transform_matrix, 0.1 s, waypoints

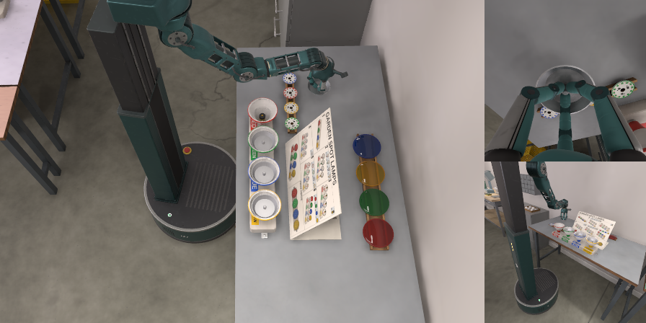R 567 243 102, 0 0 -100, -68 -73 0, 7, tips 0 -10 152, 10 5 152, -12 7 152. Base. Camera 510 -1019 1741, -11 46 -88, 98 18 -3
matrix: 0.730 -0.683 0.001 0.567 -0.683 -0.730 0.004 0.243 -0.002 -0.004 -1.000 0.102; gripper: 0.007; thumb: 0.000 -0.010 0.152; index: 0.010 0.005 0.152; middle: -0.012 0.007 0.152
base: 0.000 0.000 0.000

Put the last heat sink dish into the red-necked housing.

matrix: 0.726 -0.687 0.004 0.567 -0.687 -0.726 0.002 0.243 0.002 -0.004 -1.000 0.103; gripper: 0.000; thumb: 0.000 -0.001 0.147; index: 0.001 -0.001 0.146; middle: -0.001 0.000 0.145
